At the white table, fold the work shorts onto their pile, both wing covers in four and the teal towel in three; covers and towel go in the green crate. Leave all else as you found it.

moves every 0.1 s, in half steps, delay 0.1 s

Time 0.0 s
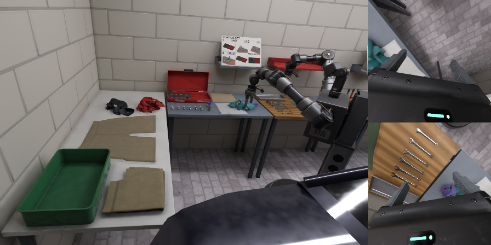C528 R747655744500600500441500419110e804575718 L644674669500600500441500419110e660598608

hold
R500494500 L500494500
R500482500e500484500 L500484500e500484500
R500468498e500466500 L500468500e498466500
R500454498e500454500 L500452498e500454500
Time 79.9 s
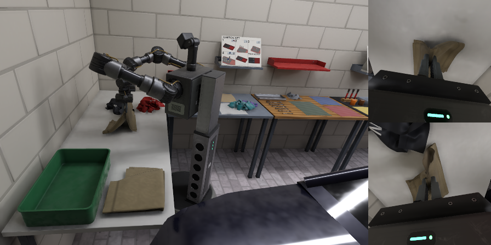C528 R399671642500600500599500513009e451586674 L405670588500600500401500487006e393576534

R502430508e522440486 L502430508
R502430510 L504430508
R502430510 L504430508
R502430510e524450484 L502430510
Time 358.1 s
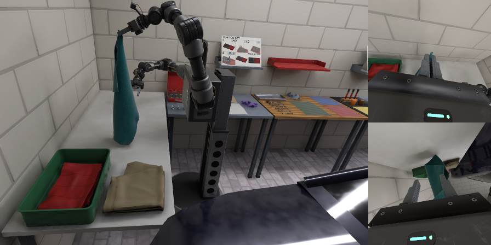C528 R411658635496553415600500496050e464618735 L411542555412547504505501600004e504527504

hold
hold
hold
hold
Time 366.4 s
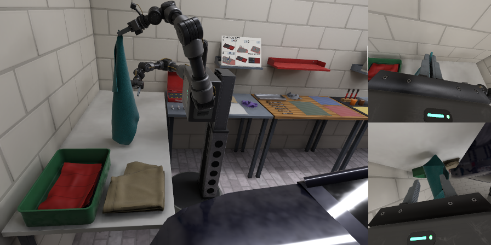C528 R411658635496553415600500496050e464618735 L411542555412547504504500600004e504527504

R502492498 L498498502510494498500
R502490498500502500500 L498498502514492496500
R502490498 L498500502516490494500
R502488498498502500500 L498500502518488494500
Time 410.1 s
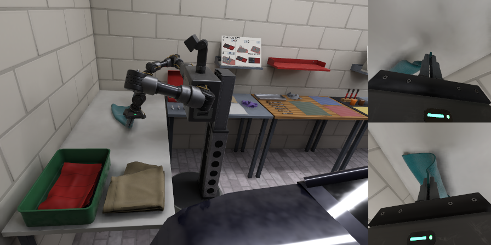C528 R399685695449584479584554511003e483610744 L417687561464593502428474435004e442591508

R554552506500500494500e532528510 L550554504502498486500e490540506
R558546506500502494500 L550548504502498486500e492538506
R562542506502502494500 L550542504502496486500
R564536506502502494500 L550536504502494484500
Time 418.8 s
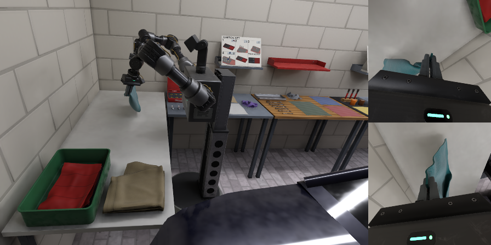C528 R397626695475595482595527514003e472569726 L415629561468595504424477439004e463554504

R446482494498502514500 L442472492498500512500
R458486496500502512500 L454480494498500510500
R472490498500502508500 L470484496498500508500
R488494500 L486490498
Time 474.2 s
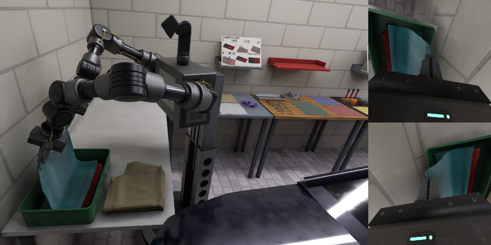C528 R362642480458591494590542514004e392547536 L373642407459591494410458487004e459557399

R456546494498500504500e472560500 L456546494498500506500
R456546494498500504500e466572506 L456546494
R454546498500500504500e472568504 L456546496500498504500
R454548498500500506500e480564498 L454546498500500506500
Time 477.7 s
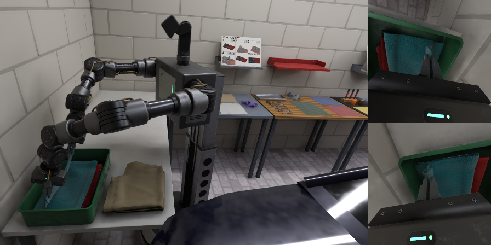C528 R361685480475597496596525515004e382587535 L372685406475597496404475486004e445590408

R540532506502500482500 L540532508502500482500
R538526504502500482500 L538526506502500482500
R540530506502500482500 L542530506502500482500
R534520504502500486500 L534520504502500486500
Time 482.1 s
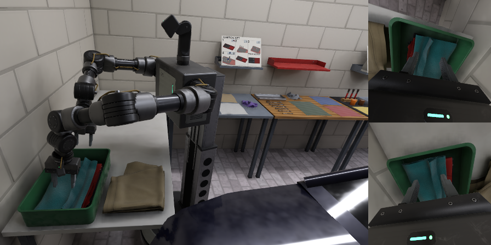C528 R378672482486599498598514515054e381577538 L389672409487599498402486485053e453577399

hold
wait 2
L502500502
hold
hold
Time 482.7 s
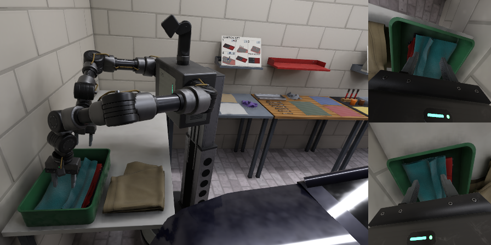C528 R378672482486599498598514515054e381577538 L389672409487599498402487485053e453577399

R500500500500500500492 L498500500500500500492
R500506498 L496506502
R498512494500500498500 L492512506498500498500
R494520490500500494500 L486520510498500494494
R492526486500502492500 L482526512496502492500
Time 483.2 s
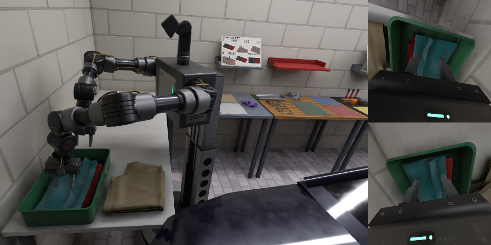C528 R378673482487599498598513515054e381578538 L388673409487599498402487485045e452578400

R490536484500502492500 L480534512496502492500
R492542484500502492495 L482540512496502490500
R496546486500502490500 L484544508494502488500
R496546488500502490500 L488548508494502490500
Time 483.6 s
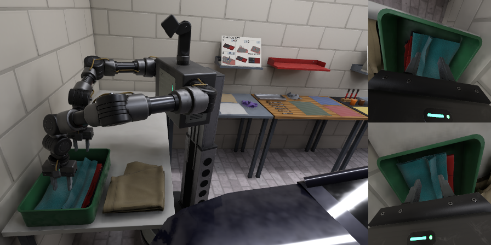C528 R376680479493600499599507514043e382585534 L384680412494600496401493486043e444584409

R496548494500502492500 L492548506496502492500
R498548498 L496548502
R500544500500500498500 L498544500498500498500e494546524
R500538498 L500538498e494542518
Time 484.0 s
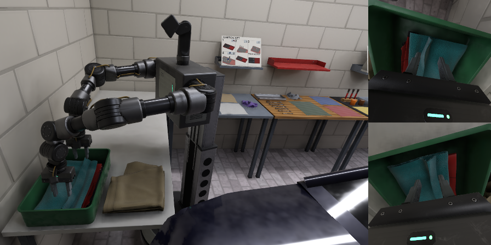C528 R375690477499600500599501512043e384593531 L382690413500600493401499488043e438594420

R500528498 L500528500
R500520500 L500520500
R500510502
L500502500
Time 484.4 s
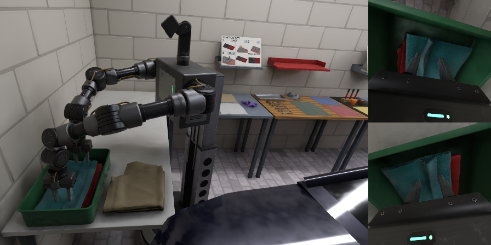C528 R375697477500600500599500513043e385598530 L382697413501600493401500488043e438600423

hold
hold
R498502500 L496502500
R494504500 L492504500
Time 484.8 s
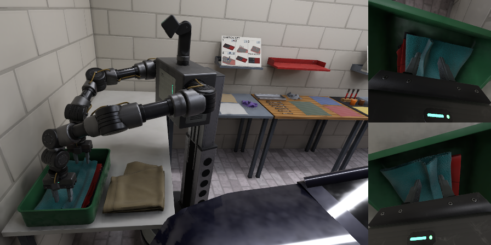C528 R375697477500600500599500513043e385598530 L382697413500600493401500488043e438601423

R492506500 L490506500
R490508498 L488508498
R490510498 L488510498
R488510498 L488510498
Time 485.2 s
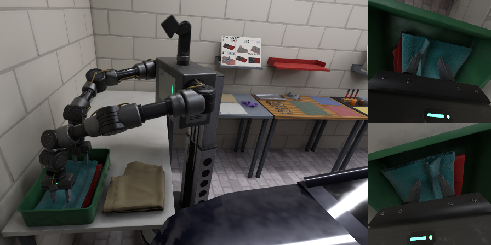C528 R373699477500600500599500513043e386599529 L380699413501600493401500488043e436604427

R490510500 L490512500
R492512500 L492514500
R494514500 L492514500
R496514500 L494514500
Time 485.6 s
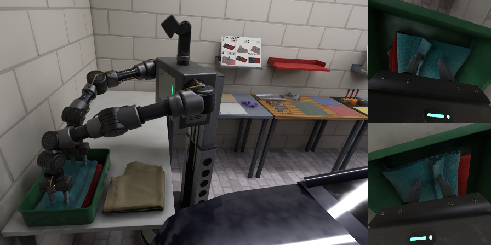C528 R371701476500600500599500513043e387601528 L378701412501600493401500488043e435609434

R498512500 L498512500
R498510498 L500510500
L500506498
hold
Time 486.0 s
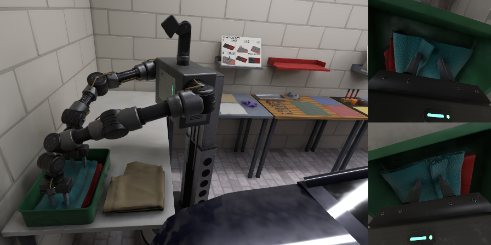C528 R370704476500600500599500513043e388603527 L377704412501600493401500488043e435613437

L500500500
R500500502
hold
R500502500 L500502500
R500504500
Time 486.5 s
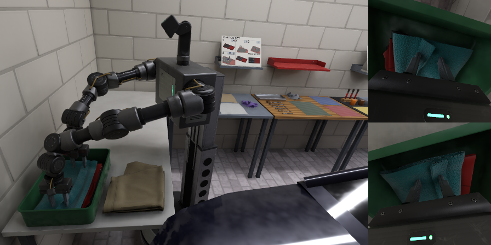C528 R370704476500600500599500513043e388604527 L377704412500600493401500488043e435613438

L500502500
hold
hold
hold
R506500500500500500540 L508502500500500500540
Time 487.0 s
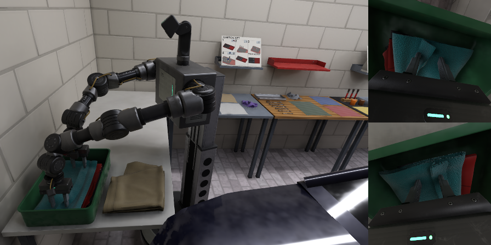C528 R370705476500600500599500513043e388604527 L377704412501600493401500488043e435614438

R512500500500500500540 L516502502500500500540e504490478
R518500502500500500540e496490502 L526504502500498500540e508486458
R520498502500500500537e496490504 L528500502500500500540e514484442
R520498502 L524496502500500500538
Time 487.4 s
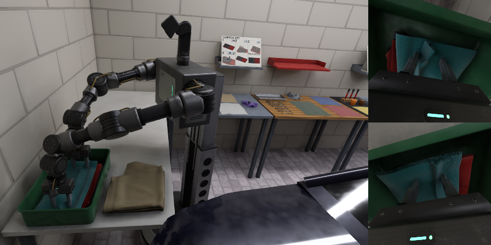C528 R373705476500600500599500513062e387603528 L380705412500600493401499487059e436612433

R516500502 L518494502
R508500502
R502500502 L504500502
hold
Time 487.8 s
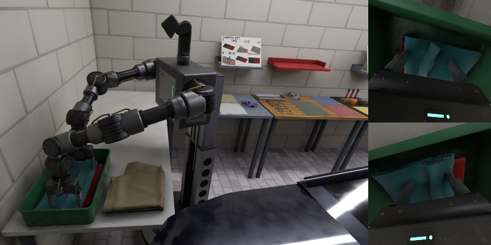C528 R376705477500600500599500512084e387603529 L384704413500600492401499487097e439609424

hold
R502494500 L500494500
R500488500 L500488500
R498480500 L500480500
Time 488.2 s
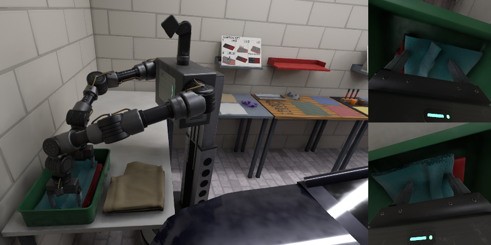C528 R376704477500600500599500513084e387603529 L384704413500600493401500487097e439609424

R500478500 L500476500
R500480500 L500478500
R500484500 L500484500
hold
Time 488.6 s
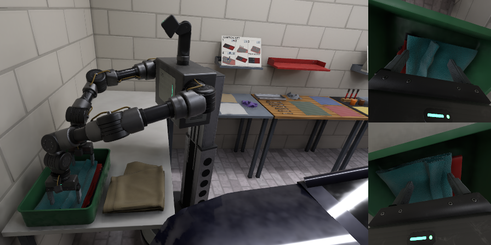C528 R376700477500600500599500513084e386600529 L384700413500600493401499487097e439606421

hold
hold
hold
R504498496500500500492 L500498500500502500492
R508496490 L500496500
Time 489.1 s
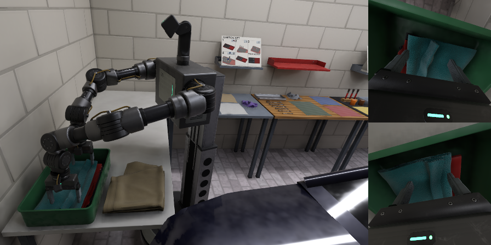C528 R376699477500600500599500513084e385599530 L384699413500600493401500487097e439605421

R510496484 L500494498
R510496482500500500492 L500494496502500500492
R510496480
R508496480502500500492 L498498498500500500492
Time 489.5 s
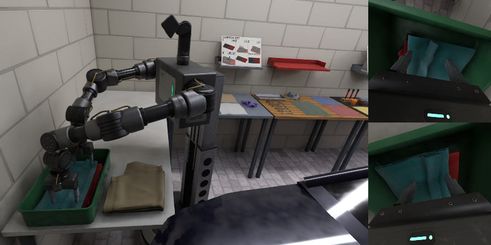C528 R377698474500600500599500512071e387599527 L384698413500600493401500488081e439605421

R500500484 L492500498
R490502490500500500492 L486504498500500498492
R482508496 L484510498
R482512498500500500492 L482512500500500500492
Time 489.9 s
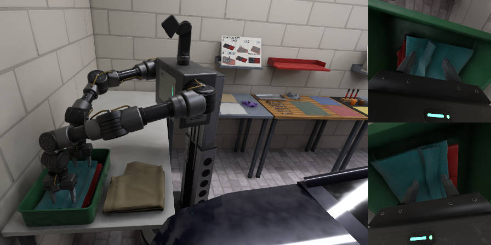C528 R378698471500600500599500512055e390600523 L382698412501600494401500488065e437606425

R486518500 L488516500
R492520498500500500497 L492518498500500502492
R498522500 L496522498
R500522500 L496522500500500500495
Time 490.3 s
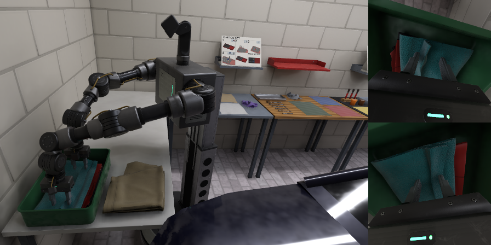C528 R374702470500600500599500512044e392603521 L379702412501600494401500488049e435612435

R498520500 L498520500
R500514500 L500516502
R500506500
hold
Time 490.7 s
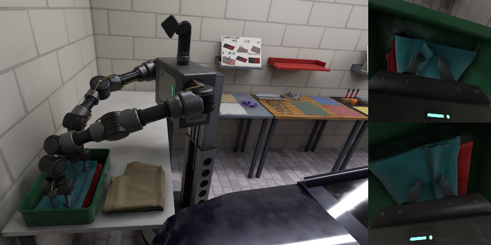C528 R374706470500600501599500512044e393606520 L379706412501600494401500488044e435615438

R500500500
hold
hold
hold
R500504500 L500504500
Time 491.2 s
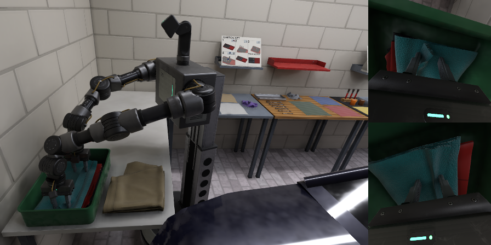C528 R374706470500600500599500512044e393606520 L379706412501600494401500488044e435615438

R500506500 L500506500
R500508500 L500508500
R500506500 L500508500
R500506500
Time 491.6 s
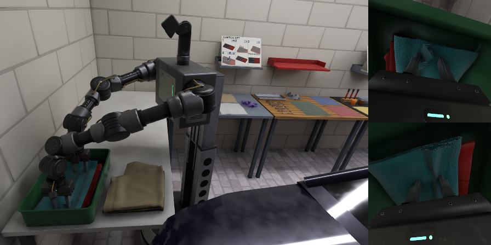C528 R374707470500600500599500512044e394607520 L379707412501600494401500488044e436616438

R500504500
hold
hold
R506502500500500500537 L506504500500500500540e500492486
R512502502 L514504500500500500540e502486474
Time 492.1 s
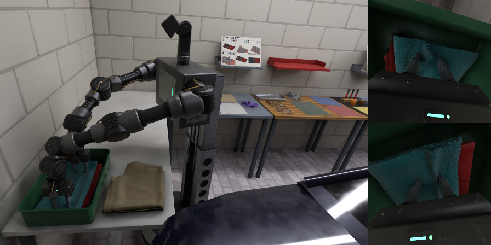C528 R374707470500600500599500512044e394607520 L379707412501600494401500488044e436616438

R518502502 L524506500500500500540e506488460
R518502502 L524504502500500500533
R516504502 L522500502
R512504502 L514498500
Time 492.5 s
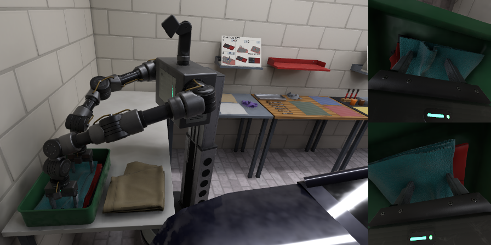C528 R377707471500600500599500512081e393607521 L383708412500600494401500488086e437614430

R508502500 L510500500
hold
hold
hold
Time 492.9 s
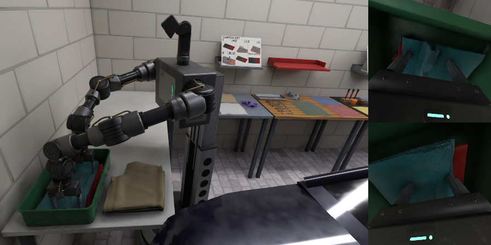C528 R379707471499600500599501512081e392607522 L385707412500600494401499488090e439612424

hold
hold
L500496500
L500488500
L500480500
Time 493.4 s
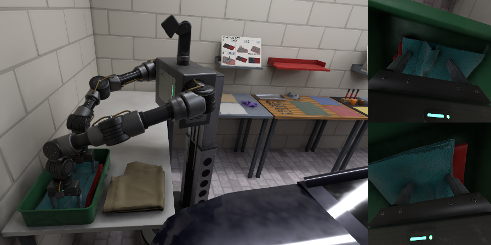C528 R379707471499600500599501512081e392607522 L385706412500600494401500488090e439611424

L500476500
L502478500
L502484502
L500490500
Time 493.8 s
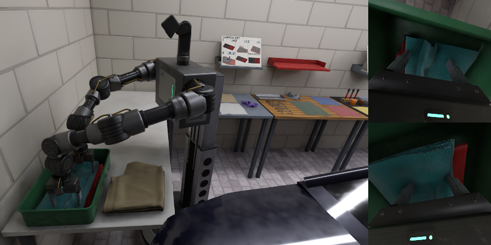C528 R379707471499600500599501512081e392607522 L385702412501600494401500488090e440608421

hold
hold
hold
L498494500500500500492
L496490500
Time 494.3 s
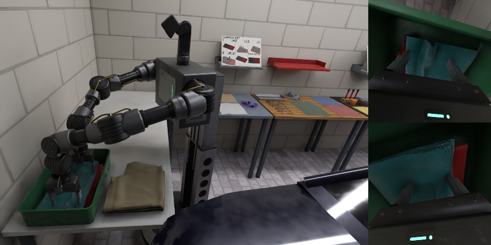C528 R379707471499600500599501512081e392607522 L385701412501600494401500488090e440607420

L490492500
L486498500500500498492
L484506500
L484512500500500500492
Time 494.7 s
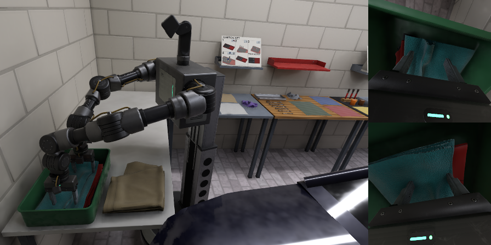C528 R379707471499600500599501512081e392607522 L383700412501600494401500488074e438607424

L490516500
L494520498498500502492
L496520498
L498522500500500500492
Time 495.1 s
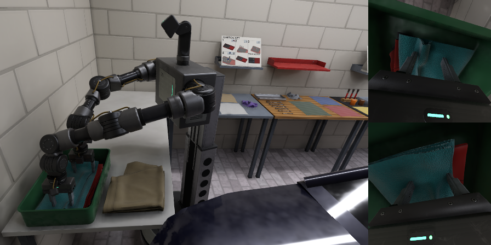C528 R379707471499600500599500512081e392607522 L381703412501600494401500488059e436612434

L500518502
L500514502500500500493
L500508498
hold
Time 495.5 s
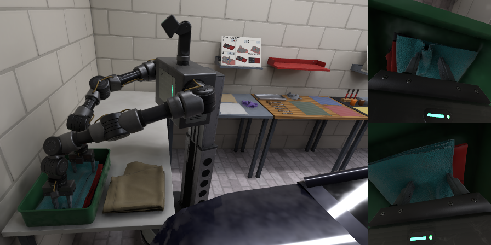C528 R379707471499600500599500512081e392607522 L380707412501600494401500488044e436616437

hold
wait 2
L502504500500500500540
L508504500500500500540
L514504500500500500540e506490468
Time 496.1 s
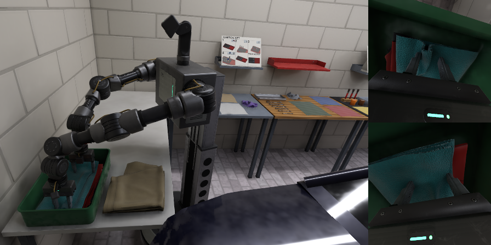C528 R379707471499600500599501512081e392607522 L380707412501600494401500488049e436616437

L520506500500500498529e512480446
L520502502e516478436
L520500502e518484444
L520500502500500500500e518492454
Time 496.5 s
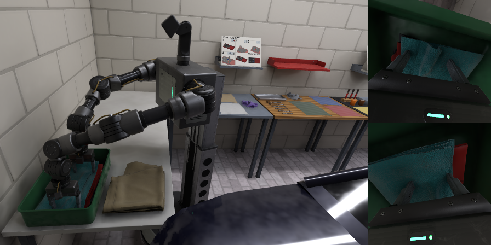C528 R379707471499600500599501512081e392607522 L384707412501600493401500488092e438612428

Le512496476
L506500500
L502500500500500498497
L502500500500500500509
